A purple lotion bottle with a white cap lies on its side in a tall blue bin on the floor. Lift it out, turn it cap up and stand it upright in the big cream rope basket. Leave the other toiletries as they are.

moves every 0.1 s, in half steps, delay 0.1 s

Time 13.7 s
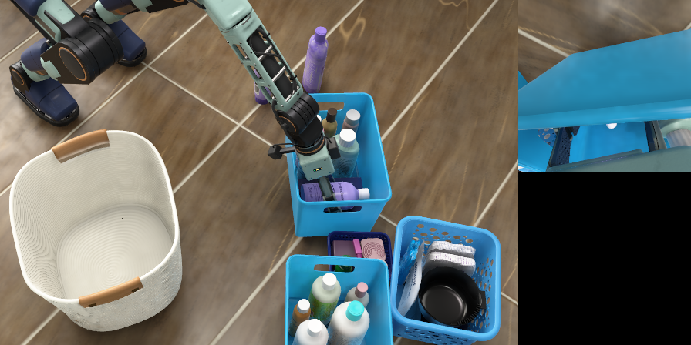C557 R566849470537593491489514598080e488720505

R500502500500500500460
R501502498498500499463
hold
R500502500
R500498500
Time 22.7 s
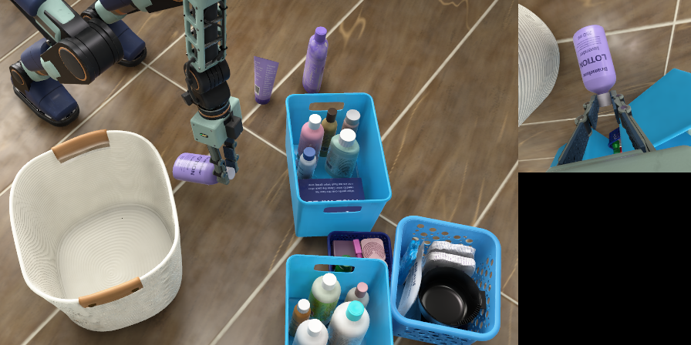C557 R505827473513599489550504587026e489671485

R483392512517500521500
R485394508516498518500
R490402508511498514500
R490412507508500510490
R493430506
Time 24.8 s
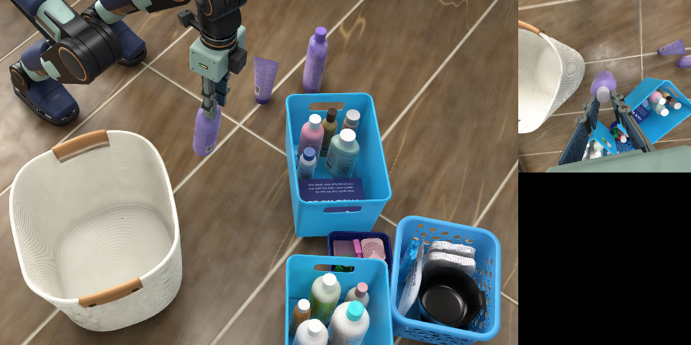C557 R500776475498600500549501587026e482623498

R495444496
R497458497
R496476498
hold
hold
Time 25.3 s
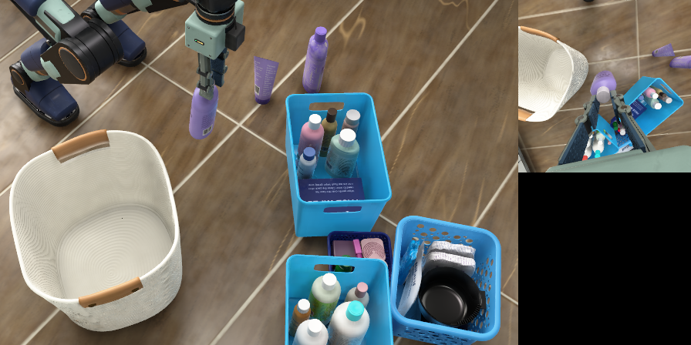C557 R498762474498600501549500587026e476613503

hold
R495480496
R488460488498496499500
R471448471499494497500
R453448458501492498500e450468499
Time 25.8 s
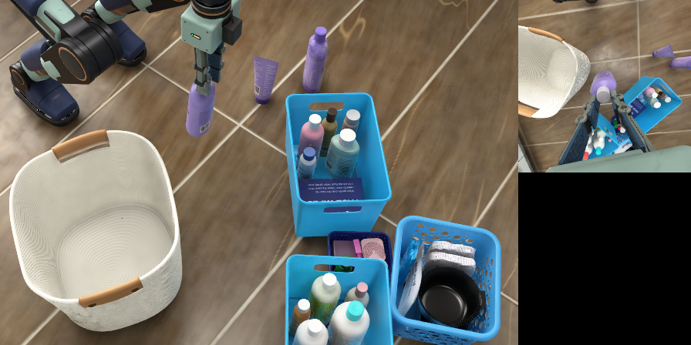C557 R496756472499600500547500588026e474610504

R434458443501490498500
R426474432499486497500
R419486427499484497500
R417492426497484497500
R416498425497484497500
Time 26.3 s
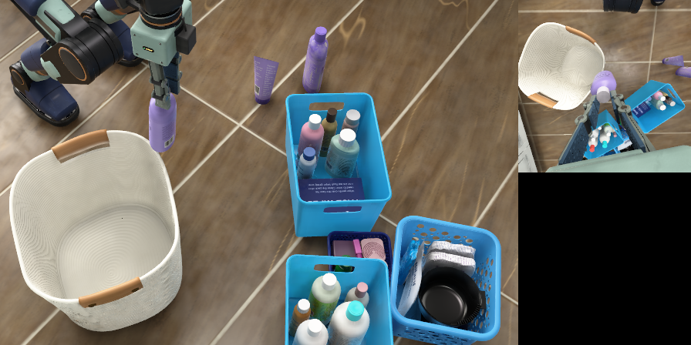C557 R475748453502600500535499594026e454605497

R418502425497484497500
R421514428499484497500
R422530431497484497500
R431552439497486497500
R444570450497488497500
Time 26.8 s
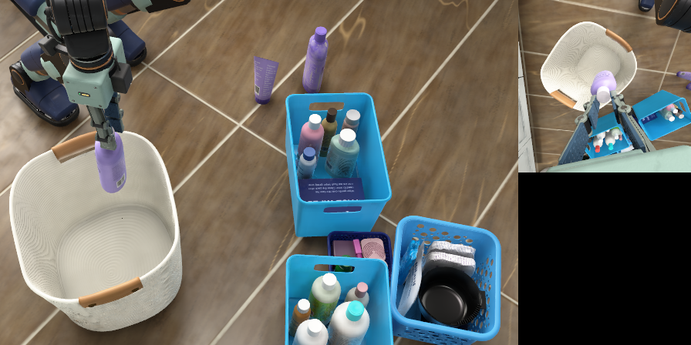C557 R456753435505600499522499598026e439611487

R460590464498488499500
R473602477498490499500
R489606490
R496608498
R500610500497500501500
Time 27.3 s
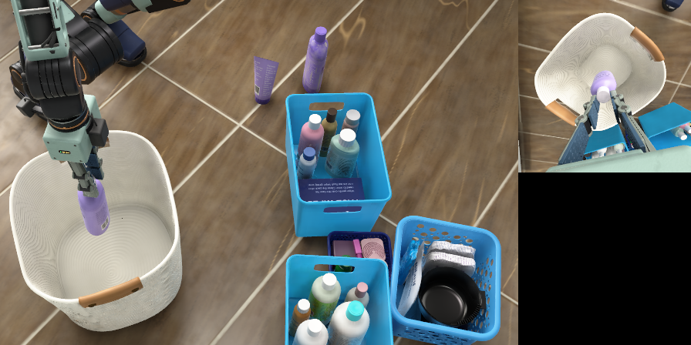C557 R448783428507600500514499599026e432637470

R502608501
R502610501
R502608501498500499500
R500600500
R500590500
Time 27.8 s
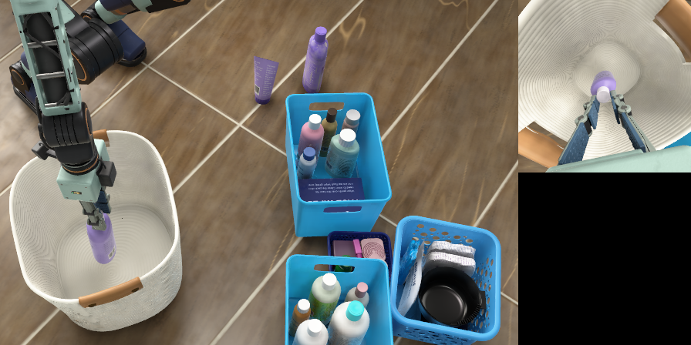C557 R448812428507600499513500599026e432663464

R500574500
R501562503
R502542501
R500528500
R498512499
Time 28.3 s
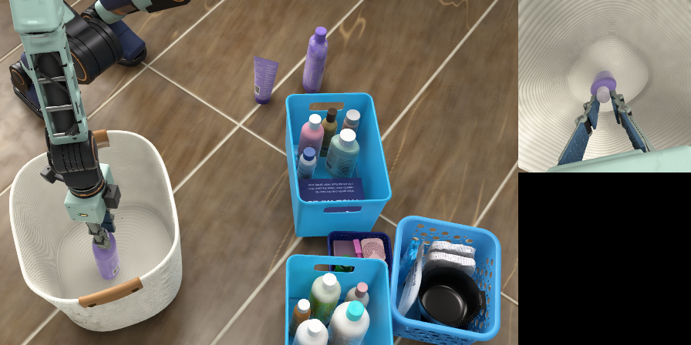C557 R448827428507600499514500599026e433677464

hold
hold
hold
R501500498
R501504498
R502508501
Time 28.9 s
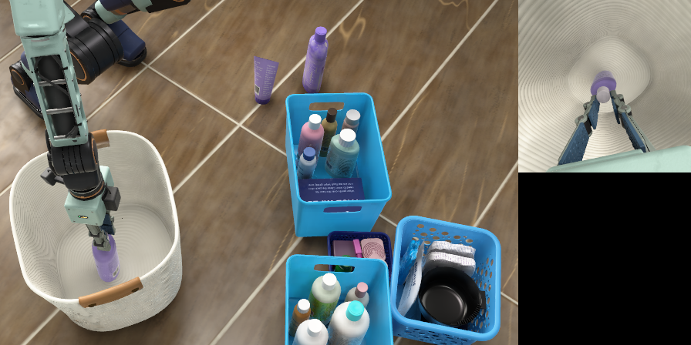C557 R448829428507600499514500599026e433679464

R502510501
R500510500
R500498500
hold
hold
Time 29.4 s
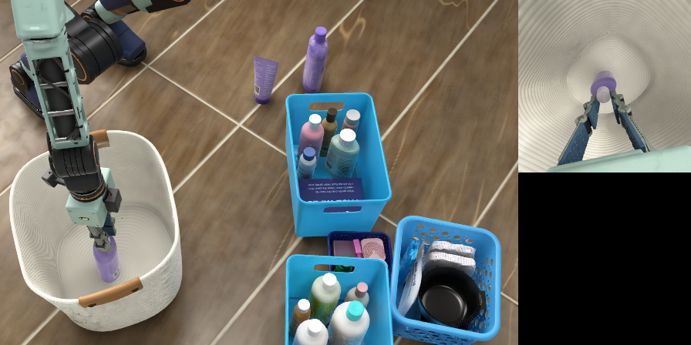C557 R448830428507600499514500599026e433680464

hold
hold
hold
R500500500500500500526
hold
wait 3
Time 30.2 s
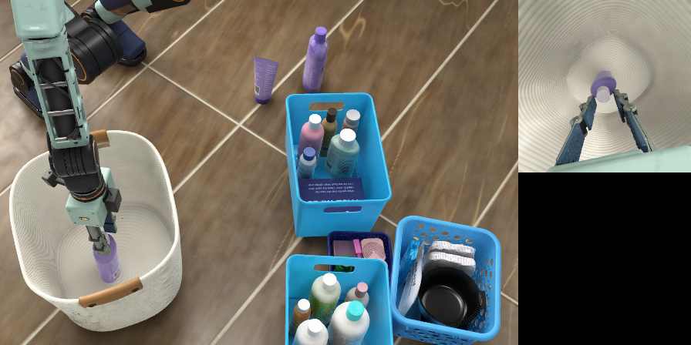C557 R448830428507600499514500599046e433680464

hold
R500498500
R500478500
R500452500
R499422497
R498402499
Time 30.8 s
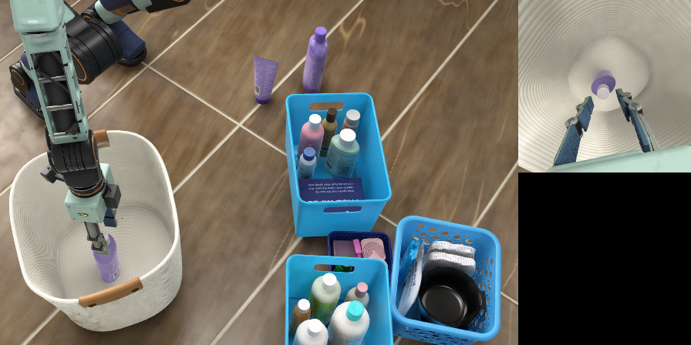C557 R448823428507600498514501599052e433670463

R500392500
R502390501
R502392501
R500396500
R500414500
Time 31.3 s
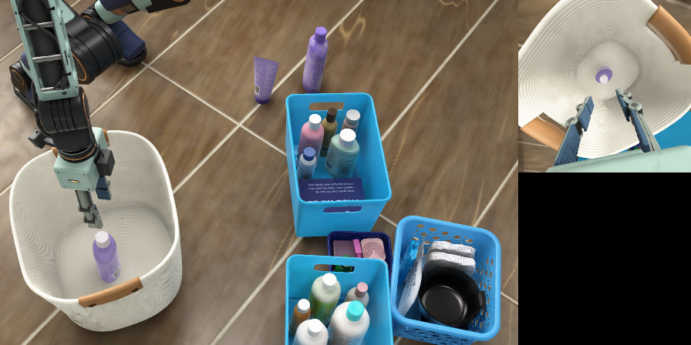C557 R448793428507600498514501599052e431643468

R500438500
R500466500
hold
hold
hold
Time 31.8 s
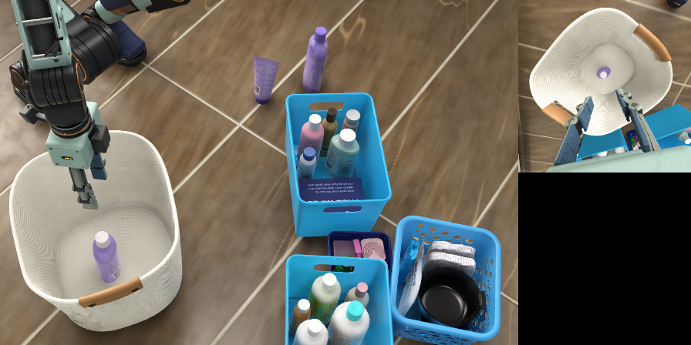C557 R448782428507600498514501599052e431636471

R500500500
hold
hold
hold
hold
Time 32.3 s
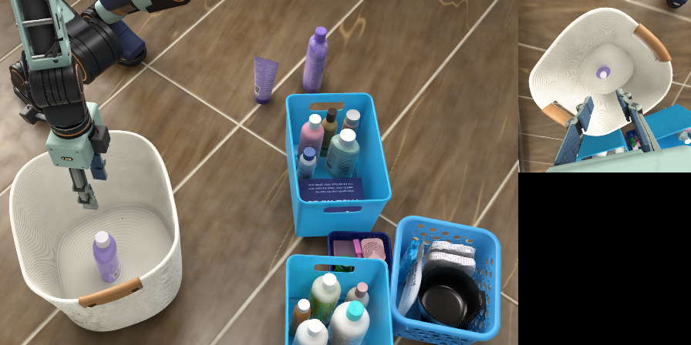C557 R448782428507600499513500599052e431636471

hold
hold
hold
hold
hold
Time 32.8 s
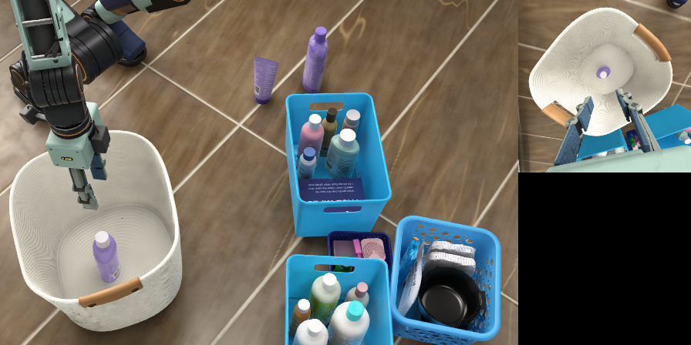C557 R448782428507600499513500599052e431636471

done
